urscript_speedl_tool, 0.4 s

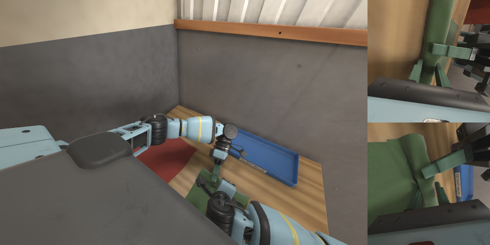R 162 539 189, 35 70 62, 43 -71 56, 32. L 135 537 225, -25 69 -67, -42 -71 -57, 32. Base. Camera 567, 0 69 73, 100 0 0

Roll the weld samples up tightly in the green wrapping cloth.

speedl(in_tool([0.000, 0.002, -0.027, -0.01, 0.00, 0.00]), a=5) # right
rq_move(157) # right
speedl(in_tool([0.000, 0.000, 0.000, 0.00, 0.00, 0.00]), a=5) # left
rq_move(206) # left
set_base([0.000, 0.000, 0.000])
